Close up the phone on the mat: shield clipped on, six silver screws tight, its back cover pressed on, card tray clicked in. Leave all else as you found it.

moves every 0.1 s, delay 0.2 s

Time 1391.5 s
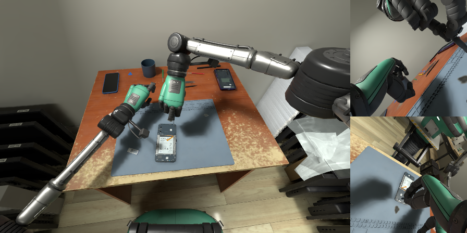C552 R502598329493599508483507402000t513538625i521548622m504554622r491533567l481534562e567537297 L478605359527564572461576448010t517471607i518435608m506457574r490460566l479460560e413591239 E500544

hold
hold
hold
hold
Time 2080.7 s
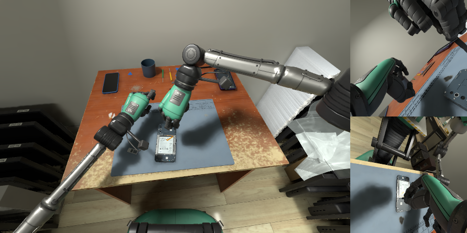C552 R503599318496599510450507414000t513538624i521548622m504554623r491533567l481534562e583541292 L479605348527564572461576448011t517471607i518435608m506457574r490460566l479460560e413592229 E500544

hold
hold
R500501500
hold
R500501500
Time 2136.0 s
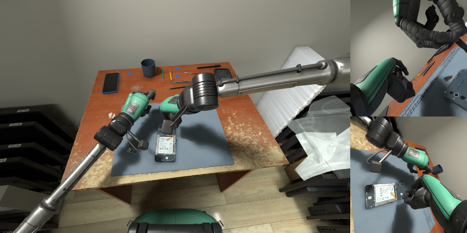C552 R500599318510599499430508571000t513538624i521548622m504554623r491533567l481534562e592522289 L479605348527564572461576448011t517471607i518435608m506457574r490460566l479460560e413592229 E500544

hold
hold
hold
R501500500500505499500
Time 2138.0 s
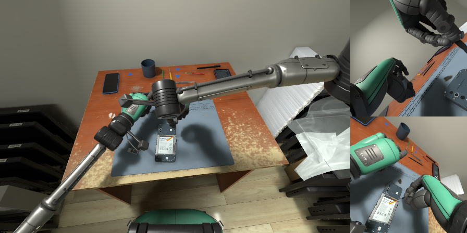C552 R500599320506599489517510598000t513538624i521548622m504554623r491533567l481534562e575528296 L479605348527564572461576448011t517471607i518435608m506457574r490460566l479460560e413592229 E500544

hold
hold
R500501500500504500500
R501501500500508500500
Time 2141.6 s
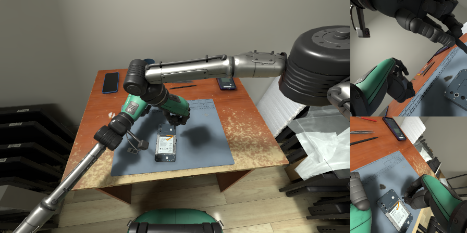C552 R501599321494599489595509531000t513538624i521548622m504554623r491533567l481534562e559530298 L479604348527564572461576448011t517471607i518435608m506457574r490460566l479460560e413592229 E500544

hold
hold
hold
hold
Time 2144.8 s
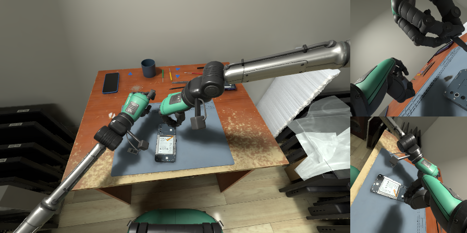C552 R501598317508599507400508502000t513538624i521548622m504554623r491533567l481534562e594517288 L479605348527564572461576448011t517471607i518435608m506457574r490460566l479460560e413592229 E500544

R505500501500451501500
R504501501501446501500
R503500502501442501500
R502500502501440500500e460505517
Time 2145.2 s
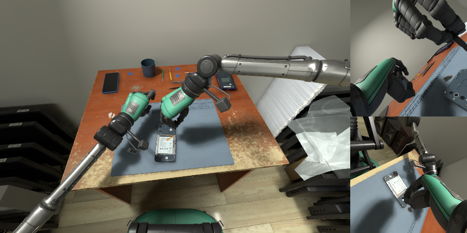C552 R503598318502599510416507446000t513538624i521548622m504554623r491533567l481534562e591533289 L479604348527564572461576448011t517471607i518435608m506457574r490460566l479460560e413592229 E500544

R502500503501445500500
R501499503501455500500
R501500502501471500500
R501501501501489499500
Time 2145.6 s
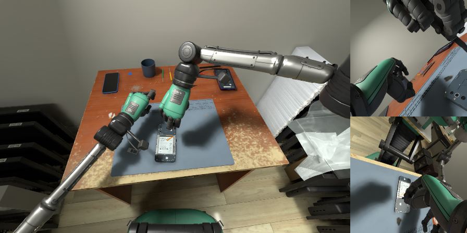C552 R503598319493599509475506404000t513538624i521548622m504554623r491533567l481534562e577535295 L479605348527564572461576448011t517471607i518435608m506457574r490460566l479460560e413592229 E500544

R501502500501501499500e499496501
R500501500500506499500
R500500500500506499500
hold
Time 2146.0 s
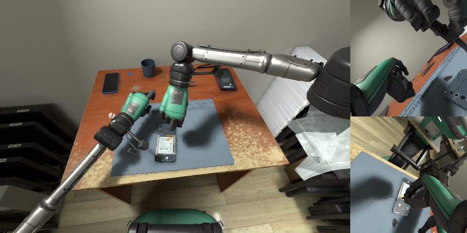C552 R504599319493599509481507402000t513538624i521548622m504554623r491533567l481534562e575534296 L479604348527564572461576448011t517471607i518435608m506457574r490460566l479460560e413592229 E500544

hold
hold
R500499500500502500500
R500500500500504500500
hold
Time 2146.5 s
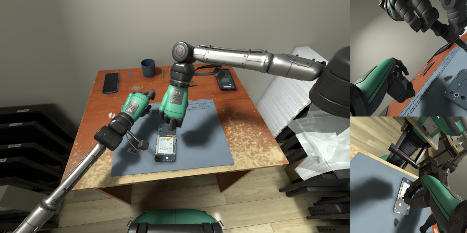C552 R504599319493599509478507403000t513538624i521548622m504554623r491533567l481534562e576535295 L479605348527564572461576448011t517471607i518435608m506457574r490460566l479460560e413592229 E500544

hold
hold
R499499499500502500500
R499499499500503500500
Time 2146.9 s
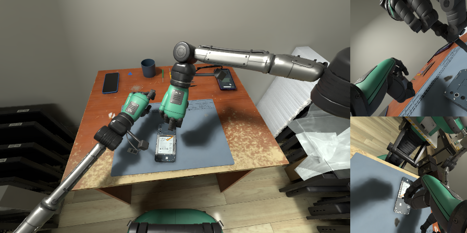C552 R504599319494599509475507403000t513538624i521548622m504554623r491533567l481534562e576535295 L479605348527564572461576448011t517471607i518435608m506457574r490460566l479460560e413592229 E500544

R500499500500503500500
R500500500
hold
hold
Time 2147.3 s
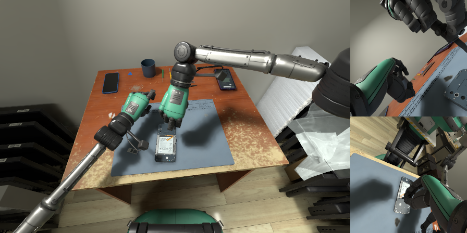C552 R503599319494599509472507404000t513538624i521548622m504554623r491533567l481534562e577535295 L479605348527564572461576448011t517471607i518435608m506457574r490460566l479460560e413592229 E500544

hold
R500499500500502500500
R500499500500503500500
R500500500500503501500
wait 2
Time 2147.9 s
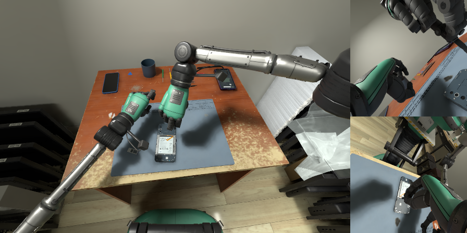C552 R503599319494599509469507405000t513538624i521548622m504554623r491533567l481534562e578535295 L479605348527564572461576448011t517471607i518435608m506457574r490460566l479460560e413592229 E500544

hold
R500499499500502499500
R500499499500504499500
hold
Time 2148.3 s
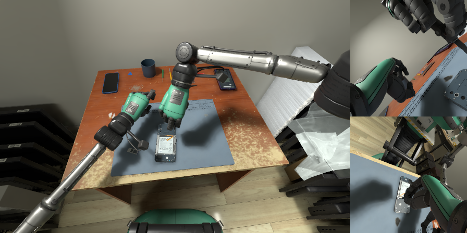C552 R503599319494599509468507406000t513538624i521548622m504554623r491533567l481534562e578535295 L479605348527564572461576448011t517471607i518435608m506457574r490460566l479460560e413592229 E500544

hold
R500500500
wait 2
R500500500500502500500
R500500500500504500500
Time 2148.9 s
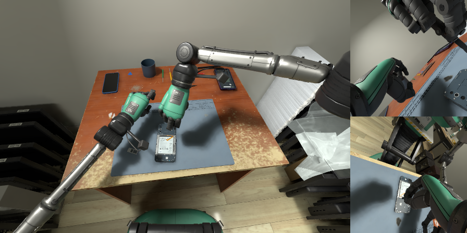C552 R503599319495599509465507407000t513538624i521548622m504554623r491533567l481534562e579535295 L479605348527564572461576448011t517471607i518435608m506457574r490460566l479460560e413592229 E500544

hold
hold
R500499499500502500500
R500499499500503500500
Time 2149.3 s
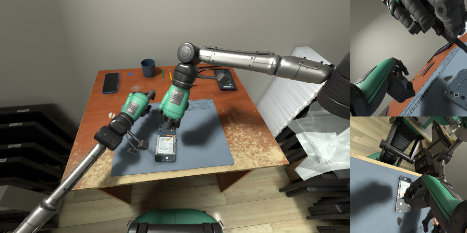C552 R503599319495599510462507408000t513538624i521548622m504554623r491533567l481534562e579535294 L479605348527564572461576448011t517471607i518435608m506457574r490460566l479460560e413592229 E500544

R500499499500503500500
R500500500
hold
hold
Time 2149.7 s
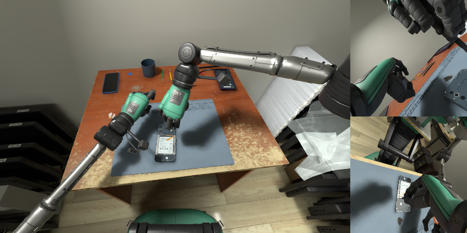C552 R503599319496599510459507409000t513538624i521548622m504554623r491533567l481534562e580535294 L479605348527564572461576448011t517471607i518435608m506457574r490460566l479460560e413592229 E500544

hold
R500500500500502500500
R500500499500503500500
R500499499500503500500
R500499500
hold
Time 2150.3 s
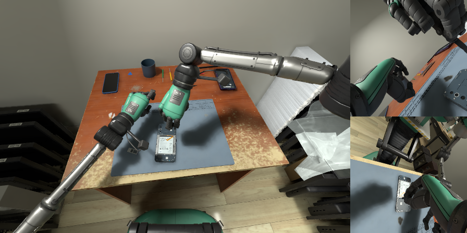C552 R503599318496599510456507410000t513538624i521548622m504554623r491533567l481534562e581535294 L479605348527564572461576448011t517471607i518435608m506457574r490460566l479460560e413592229 E500544

hold
hold
R500500499500502500500
R500500499500503500500
R500500500500503500500
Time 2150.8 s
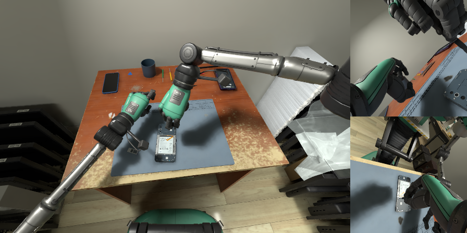C552 R503599318496599510455507411000t513538624i521548622m504554623r491533567l481534562e581535294 L479605348527564572461576448011t517471607i518435608m506457574r490460566l479460560e413592229 E500544

hold
hold
hold
R500499499500502500500
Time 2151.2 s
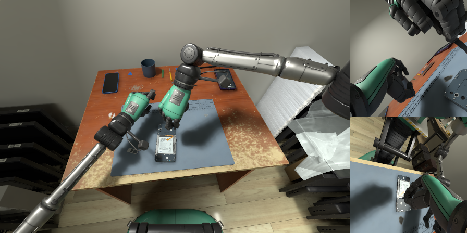C552 R503599319496599510452507412000t513538624i521548622m504554623r491533567l481534562e582535294 L479605348527564572461576448011t517471607i518435608m506457574r490460566l479460560e413592229 E500544

R500499499500503500500
R500500499500503500500
R500500500
hold
hold
